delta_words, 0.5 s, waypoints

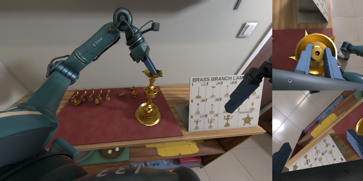R 260 146 110, 0 100 0, -90 0 44, 110. L 75 169 368, 57 82 -11, -19 0 -98, 23. Base. Head 26 37. Camera 489, 0 60 80, 100 0 0

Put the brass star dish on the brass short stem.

R right 0 L left 3 down 7 tipaway 0 close 23 B500500500
